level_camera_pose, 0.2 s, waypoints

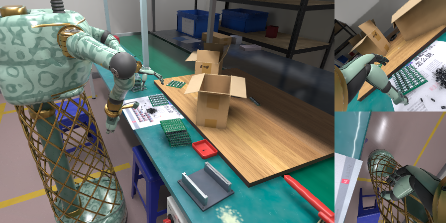R -230 538 822, -18 53 83, -31 77 -56, 27, tips 13 20 105, 18 59 105, 3 59 105. L -75 484 1092, 22 97 -10, -92 17 -34, 81, tips 13 17 100, 18 -96 100, 3 -96 102. Camera 569, 0 50 86, 100 0 0
R443635456482553583469577444027t500500500i500500500m500500500 L481621523522597490408517466081t500500500i500500500m500500500

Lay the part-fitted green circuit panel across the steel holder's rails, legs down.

R438634459476549583467577445027t500499500
